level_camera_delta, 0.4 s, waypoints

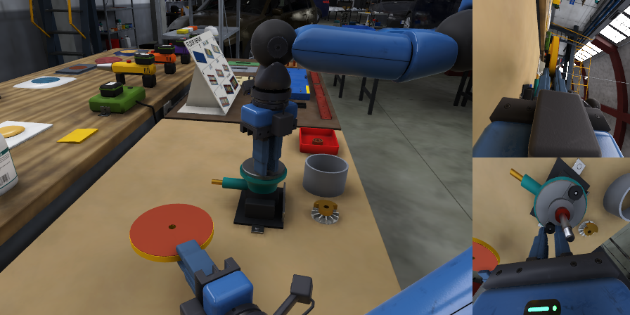R 62 295 559, 0 100 0, 82 0 57, 18. L -60 321 342, -51 0 86, 0 -100 0, 10. Base. Camera 416, 1 44 90, 100 -1 0

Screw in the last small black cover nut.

R497500499500536500495 L500499500500500500490 B500500500
